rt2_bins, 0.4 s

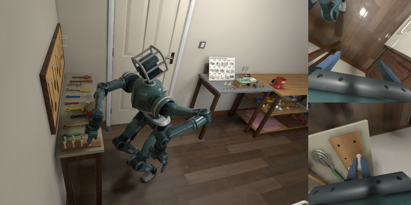R 560 92 43, 23 -10 -97, 38 93 0, 11. L 317 471 57, 0 0 -100, 0 100 0, 110. Base. Camera 907 923 961, -61 -58 -54, -75 64 15

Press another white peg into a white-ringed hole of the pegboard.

0 128 127 141 128 128 128 255 128 128 128 128 128 128 0 128 128 128
